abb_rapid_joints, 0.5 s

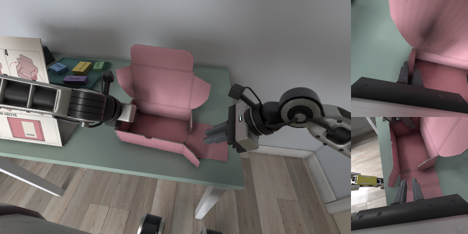R joints 50 45 -64 120 -99 61 -25, 365 -26 68, 3 67 -74, 100 -4 1, 15. L joints 94 64 -123 132 -151 60 -91, 427 237 36, 62 -1 -78, -2 -100 -1, 9. Torso joints 324. Base. Head 12 50. Camera 115 16 432, 63 13 -77, 21 -98 0
T_ROB_R: MoveAbsJ [50.4,44.9,-63.7,119.9,-99.5,60.6,-24.5], vmax, fine, tool0;
T_ROB_R: g_MoveTo 15.1;
T_ROB_L: MoveAbsJ [94.5,64.0,-123.4,131.9,-151.4,60.2,-90.8], vmax, fine, tool0;
T_ROB_L: g_MoveTo 8.9;
Set_torso [323.6];
Set_base [0.0,0.0,0.0];
Set_head [12.0,50.0];

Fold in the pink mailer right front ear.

T_ROB_R: MoveAbsJ [46.0,45.3,-69.3,136.6,-116.1,64.2,-6.3], vmax, fine, tool0;
T_ROB_R: g_MoveTo 12.1;
T_ROB_L: MoveAbsJ [94.5,64.0,-123.4,131.9,-151.3,60.2,-90.9], vmax, fine, tool0;
T_ROB_L: g_MoveTo 0.2;
Set_base [0.1,0.0,0.0];
Set_head [12.1,50.0];
